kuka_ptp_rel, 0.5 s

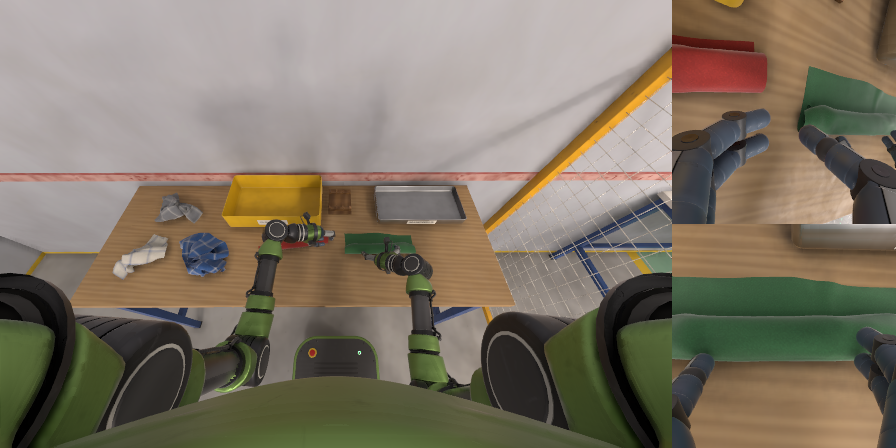R joints 7 -16 105 48 -68 52, 489 -182 40, 64 0 -77, 9 -99 7, 118, tips 0 -68 145, 12 67 147, -12 67 146. L joints -4 -2 99 64 -74 92, 515 39 96, 26 -41 -87, 9 -89 45, 24, tips 0 21 145, 12 -20 147, -12 -20 146. Torso joints 740. Base. Head 0 58. Camera 101 0 881, 53 0 -85, 0 -100 0

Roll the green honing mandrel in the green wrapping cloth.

R: PTP_REL {A1 -0.29, A2 1.95, A3 -2.15, A4 0.00, A5 0.36, A6 0.04}
R: GRIP(118.3)
L: PTP_REL {A1 0.00, A2 -0.05, A3 0.07, A4 0.00, A5 0.00, A6 0.01}
L: GRIP(24.1)
